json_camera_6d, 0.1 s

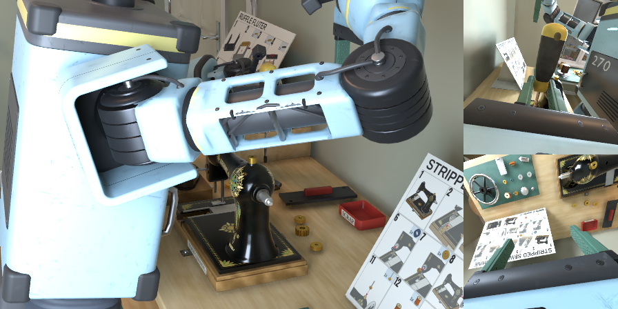R 203 -109 1099, 0 93 36, -33 -34 88, 110. L 72 -96 1424, 24 41 -88, -97 9 -22, 26. Base. Camera 696, 0 -94 -35
{"right": {"position": [0.203, -0.109, 1.099], "rotation": [-0.944, 0.121, -0.306, -0.329, -0.336, 0.883], "gripper": 0.110}, "left": {"position": [0.072, -0.096, 1.424], "rotation": [0.012, -0.909, -0.417, -0.972, 0.088, -0.220], "gripper": 0.026}, "base": [0.000, 0.000, 0.000]}

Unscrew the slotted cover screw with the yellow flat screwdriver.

{"right": {"position": [0.203, -0.110, 1.099], "rotation": [-0.944, 0.122, -0.306, -0.329, -0.335, 0.883], "gripper": 0.110}, "left": {"position": [0.071, -0.096, 1.425], "rotation": [0.011, -0.909, -0.416, -0.972, 0.088, -0.220], "gripper": 0.001}, "base": [-0.008, 0.026, 0.000]}
